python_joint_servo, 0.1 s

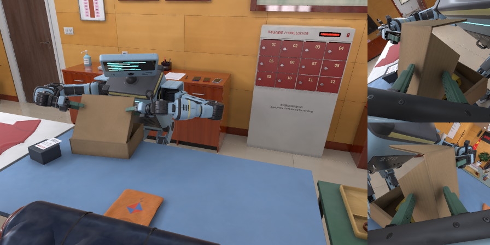R joints 126 63 -82 103 -16 81 64, 422 -183 991, -45 85 -28, 61 52 59, 58. L joints 123 71 -78 130 -26 47 80, 374 114 986, -16 -94 -29, -74 31 -60, 57. Torso joints 261. Base. Camera 1577 818 1536, -87 -28 -41, -32 95 1
right.servo_j([2.204, 1.096, -1.425, 1.802, -0.275, 1.406, 1.108])
right.gripper.move(0.058)
left.servo_j([2.155, 1.234, -1.355, 2.262, -0.455, 0.822, 1.398])
left.gripper.move(0.057)
torso.move(0.261)
base.move(0.000, 0.000, 0.000)

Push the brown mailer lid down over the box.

right.servo_j([2.197, 1.105, -1.422, 1.818, -0.281, 1.395, 1.091])
left.servo_j([2.152, 1.239, -1.356, 2.274, -0.467, 0.810, 1.390])
